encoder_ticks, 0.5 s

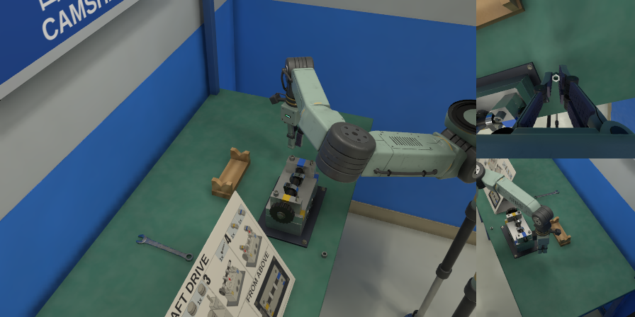R joints -49 109 87 114 72 84 -49, 659 -81 105, 0 0 -100, -29 -96 0, 11. Torso joints 619. Base. Camera 418 909 945, 29 -68 -67, -93 -37 -3
1493,3285,3044,3350,2867,3006,1494,11,619,0,0,2048

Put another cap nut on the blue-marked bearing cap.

1368,3289,2934,3416,2813,3075,1028,0,619,0,0,2048
